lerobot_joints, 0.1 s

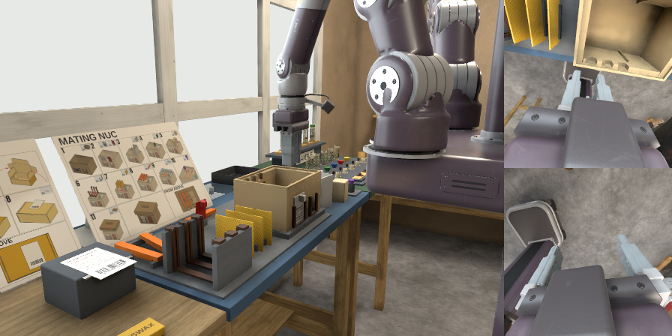R joints 70 21 31 101 0 27 -70, 183 -526 145, 0 0 -100, 0 -100 0, 94. L joints -25 19 16 115 0 30 29, 364 43 195, 1 -1 -100, 8 -100 1, 26. Torso joints 757. Base. Camera -121 855 379, 58 -78 -21, -80 -60 -1
{"right_j1.pos": 69.9, "right_j2.pos": 20.9, "right_j3.pos": 30.7, "right_j4.pos": 101.1, "right_j5.pos": 0.0, "right_j6.pos": 27.3, "right_j7.pos": -69.9, "right_grip.pos": 100, "left_j1.pos": -25.2, "left_j2.pos": 18.6, "left_j3.pos": 16.1, "left_j4.pos": 115.3, "left_j5.pos": 0.5, "left_j6.pos": 29.6, "left_j7.pos": 29.3, "left_grip.pos": 28, "t1.pos": 757.0, "forward.pos": 0.0, "left.pos": 0.0, "turn_left.pos": 0.0}

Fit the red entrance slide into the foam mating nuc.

{"right_j1.pos": 69.9, "right_j2.pos": 20.9, "right_j3.pos": 30.7, "right_j4.pos": 101.1, "right_j5.pos": 0.0, "right_j6.pos": 27.3, "right_j7.pos": -69.9, "right_grip.pos": 100, "left_j1.pos": -20.8, "left_j2.pos": 19.8, "left_j3.pos": 16.0, "left_j4.pos": 113.9, "left_j5.pos": -0.8, "left_j6.pos": 29.8, "left_j7.pos": 26.0, "left_grip.pos": 64, "t1.pos": 757.0, "forward.pos": 0.0, "left.pos": 0.0, "turn_left.pos": 0.0}
